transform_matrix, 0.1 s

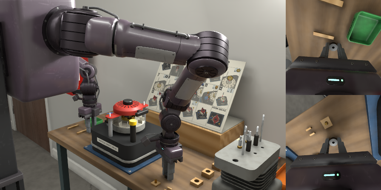R 375 -256 18, 0 0 -100, 36 93 0, 25. L 420 260 17, 0 0 -100, 99 15 0, 25. Base. Camera -332 -818 598, 68 66 -30, 70 -72 0
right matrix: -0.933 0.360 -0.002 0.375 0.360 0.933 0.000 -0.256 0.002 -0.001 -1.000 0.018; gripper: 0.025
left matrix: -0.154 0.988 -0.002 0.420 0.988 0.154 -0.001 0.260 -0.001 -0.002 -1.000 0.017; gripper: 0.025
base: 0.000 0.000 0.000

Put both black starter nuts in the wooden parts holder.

right matrix: -0.934 0.359 0.000 0.376 0.359 0.934 0.000 -0.256 0.000 0.000 -1.000 0.015; gripper: 0.014
left matrix: -0.155 0.988 -0.003 0.419 0.988 0.155 -0.002 0.260 -0.001 -0.004 -1.000 0.016; gripper: 0.014
